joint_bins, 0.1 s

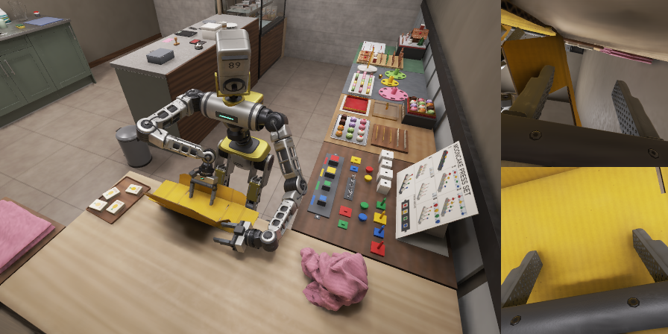R joints 90 12 -113 119 47 -81 114, 384 4 868, 53 3 -85, 6 -100 0, 100. L joints 32 36 -22 67 116 -81 93, 509 189 898, 12 -96 -25, 99 12 1, 64. Torso joints 402. Base. Camera 943 540 1780, -65 -32 -69, -45 89 0

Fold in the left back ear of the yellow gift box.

128 128 128 128 128 128 128 232 129 127 127 130 128 126 130 171 128 128 128 128
